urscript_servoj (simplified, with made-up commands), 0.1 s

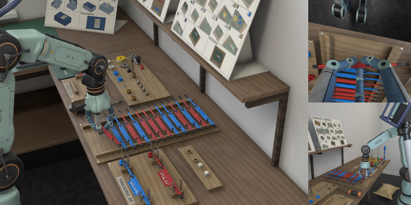R joints -24 -8 121 -8 55 -43, 336 129 47, 1 0 -100, 32 95 0, 17, tips 0 -15 146, 12 5 145, -18 10 147. Torso joints 25. Base. Camera 73 -1149 952, 29 80 -53, 93 -36 -4
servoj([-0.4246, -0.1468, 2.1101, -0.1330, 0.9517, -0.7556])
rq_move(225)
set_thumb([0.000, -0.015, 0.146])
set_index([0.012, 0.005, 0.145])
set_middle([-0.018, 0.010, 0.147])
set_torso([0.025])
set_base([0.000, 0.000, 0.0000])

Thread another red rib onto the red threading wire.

servoj([-0.3952, -0.1935, 2.0380, -0.1158, 1.0666, -0.7883])
rq_move(252)
set_thumb([0.000, -0.012, 0.144])
set_index([0.007, 0.007, 0.144])
set_middle([-0.008, 0.005, 0.143])
